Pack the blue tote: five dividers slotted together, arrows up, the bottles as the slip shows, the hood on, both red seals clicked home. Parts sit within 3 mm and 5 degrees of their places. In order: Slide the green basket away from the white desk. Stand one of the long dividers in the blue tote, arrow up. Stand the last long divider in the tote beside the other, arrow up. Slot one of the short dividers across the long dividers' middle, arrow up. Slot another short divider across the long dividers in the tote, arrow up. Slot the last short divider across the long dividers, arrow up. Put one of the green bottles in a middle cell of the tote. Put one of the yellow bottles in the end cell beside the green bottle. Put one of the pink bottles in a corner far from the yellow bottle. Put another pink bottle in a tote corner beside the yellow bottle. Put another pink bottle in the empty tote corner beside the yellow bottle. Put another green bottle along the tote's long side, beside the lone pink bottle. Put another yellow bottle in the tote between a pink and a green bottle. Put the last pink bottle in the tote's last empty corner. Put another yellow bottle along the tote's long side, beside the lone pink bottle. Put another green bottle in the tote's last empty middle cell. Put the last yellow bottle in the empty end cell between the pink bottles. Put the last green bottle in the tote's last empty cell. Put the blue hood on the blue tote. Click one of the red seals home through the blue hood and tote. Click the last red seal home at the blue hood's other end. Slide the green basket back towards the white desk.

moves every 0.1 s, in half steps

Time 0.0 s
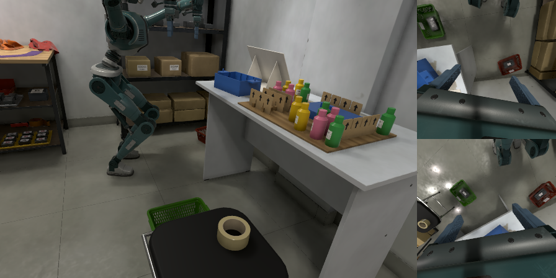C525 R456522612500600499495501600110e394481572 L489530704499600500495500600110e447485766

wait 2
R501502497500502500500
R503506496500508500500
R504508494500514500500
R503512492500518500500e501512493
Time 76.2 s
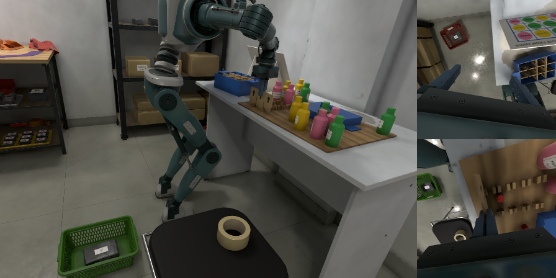C525 R569570525500600500590500543003e538498460 L558505700500600500506500400110e483460704

R497394508500502500500
R495386521498508501500
R489398553498522501500e547474525 Le500500500
R482424588498536501500
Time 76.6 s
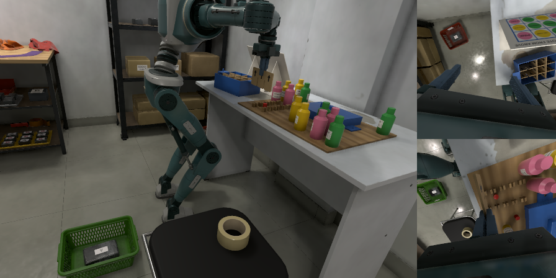C525 R567549533500600500594500533003e540495461 L558505699500600500506500400110e483460704

R476456611498544501500
R471484623501548502500
R471498627503552501500e603472613
R469500628501552502500e594474627
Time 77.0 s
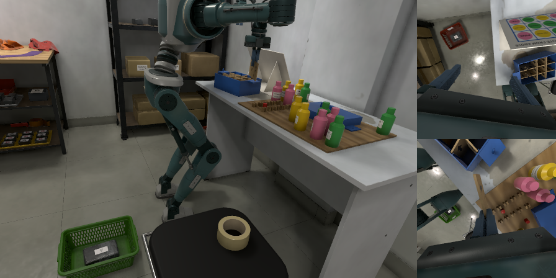C525 R562545558500600499600500498003e562489480 L558505700500600500506500400110e483460704

R472500629500552500500e582480633
R472500629502552499500e565486640
R472502629503554501500e547486640
R472500629501554502500
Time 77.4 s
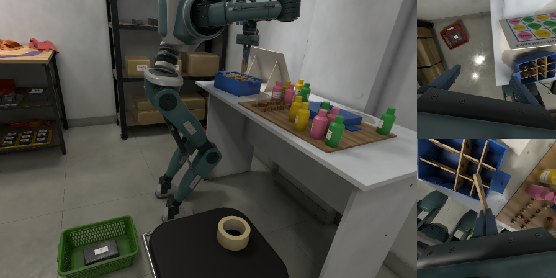C525 R556545585500600499592500461003e576485510 L558505700500600500506500400110e483460704

R472500629500552500500
R472500629502552499500
R471502627502552499500
R474500621503550501500
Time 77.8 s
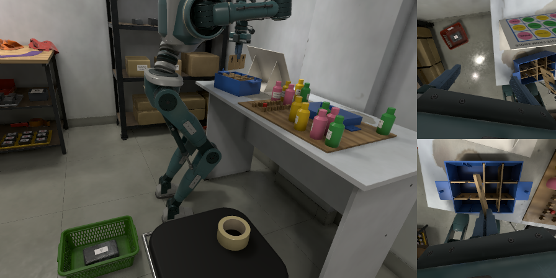C525 R549545611500600499572499430003e577483539 L558505700500600500506500400110e483460704

R478500601503542501500
R485500575500532500500
R492500542500516500500
R499500516502506499500
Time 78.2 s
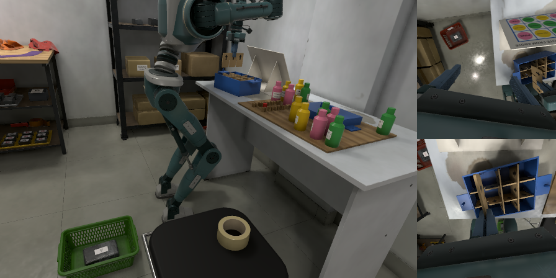C525 R546545625500600499558500418003e573484556 L558505700500600500506500400110e483460704

hold
hold
hold
hold
R502526499
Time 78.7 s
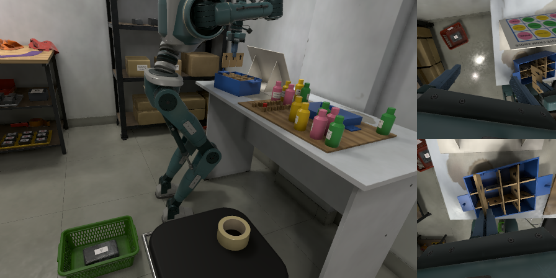C525 R546545625500600500557500418003e573484555 L558505700500600500506500400110e483460704

R504550500501500497500
R504556500
R502544499
R500534500
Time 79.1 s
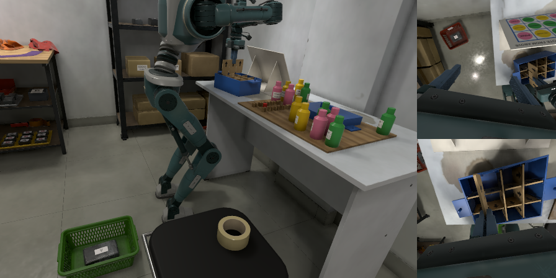C525 R547555625501600500557499418003e574488556 L558505700500600500506500400110e483461704

R500526500
R500524500
R500524500
R500524500
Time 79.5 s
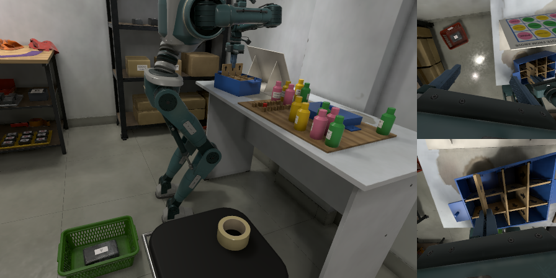C525 R547561625501600500557500418003e574491556 L558505700500600500506500400110e483460704

R500526500
R500538500
R500550500
R498556501
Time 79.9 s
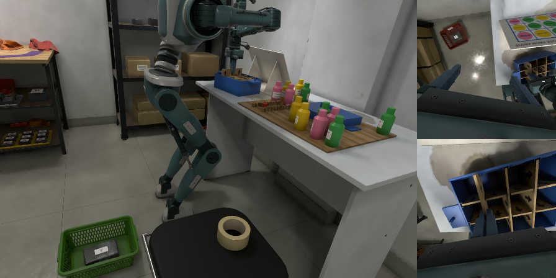C525 R547569625501600500557500418003e574496557 L558505700500600500506500400110e483460704

R500550500500500500517
R500532500
hold
hold
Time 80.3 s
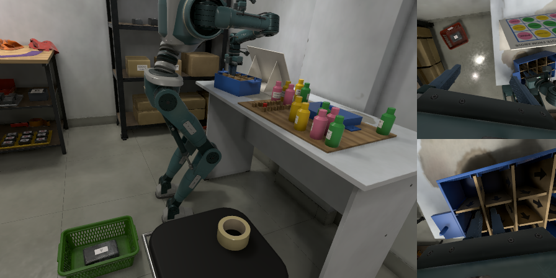C525 R547576625501600500557500418020e573500558 L558505700500600500506500400110e483460704

hold
hold
R500464500
R504426494
R511406469499506498500
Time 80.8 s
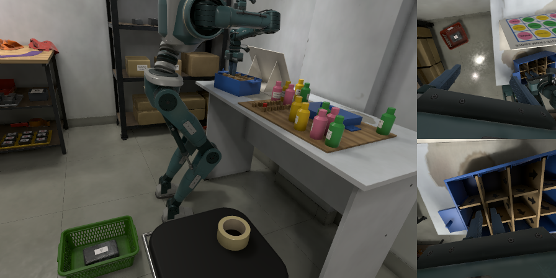C525 R548568624501600500557500418020e574496557 L558505700500600500506500400110e483460704

R522414437501512497524
R535444406501518497500e522452399
R543476383501522497500
R545496373501526497500
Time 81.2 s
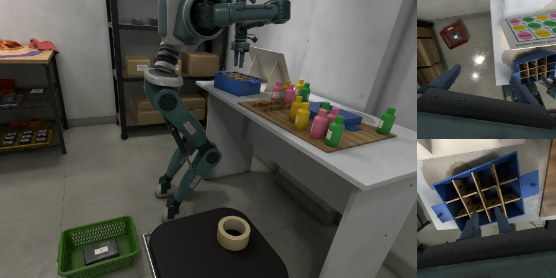C525 R554556607504600501547500412041e578486537 L558505700500600500506500400110e483461704

R545500373501526497500
R546500375501526497500
R547500372498526496500
R547502372498524496500e458498362
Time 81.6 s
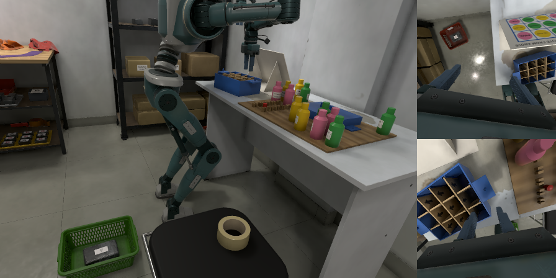C525 R563555580506600502530500405044e576486508 L558505700500600500506500400110e483461704

R547500372500524496500e442498366
R547500372500526496500
R544500372498526496500
R546500371498526496500
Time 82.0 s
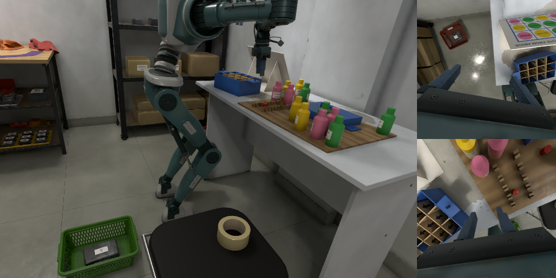C525 R573555554509600501512500401044e562488480 L558505700500600500506500400110e483461704

R546498371498526496500
R547498372498524496500
R549498372498524496500
R549498372497526495500
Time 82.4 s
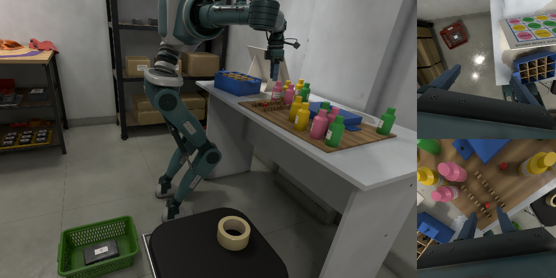C525 R583555527511599500494500400044e542493462 L558505700500600500506500400110e483461704

R546500371497526495500
R545498373498526496500
R545498373498524496500
R547498372497524495500
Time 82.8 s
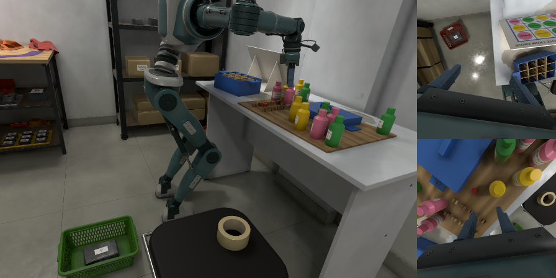C525 R592554501513599497476500403044e527497455 L558505700500600500506500400110e483461704

R547498372497526495500
R545498373498526496500e479510495
R545498373498524496500
R545498373498524496500
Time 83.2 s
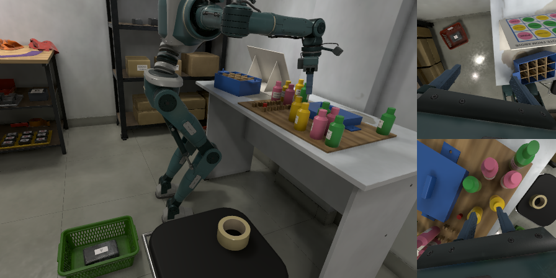C525 R600554477515599494461500408044e523498453 L558505700500600500506500400110e483461704

R545496373497526495500
R546498375495526496500
R546498380495524496500
R539498401498520496500
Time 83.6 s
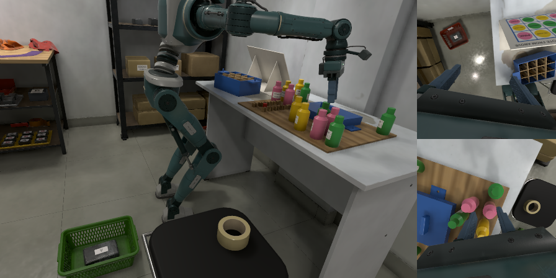C525 R611554448516598489443500418044e527497455 L558505700500600500506500400110e483461704

R530498426498514496500
R517498460496508497500e520490508
hold
hold
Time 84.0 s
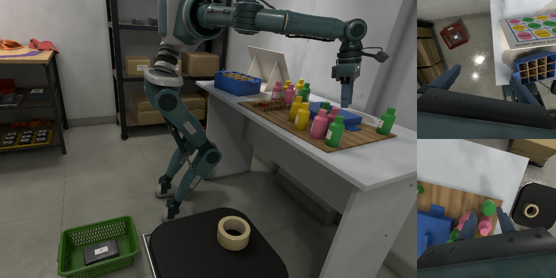C525 R614553437516598487438500422044e532496457 L558505700500600500506500400110e483460704

hold
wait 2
R501500502
R501502502
hold
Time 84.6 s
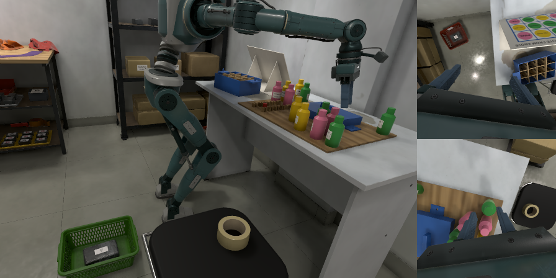C525 R615553438517598486438500422044e532496457 L558505700500600500506500400110e483460704

hold
hold
R496528500501500502497
R492556502
R492566502
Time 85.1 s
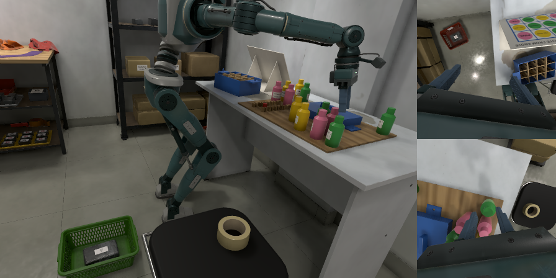C525 R614559438516598487438499422041e532496457 L558505700500600500506500400110e483460704

R496556500502500499476
R498534501
R500514500
hold
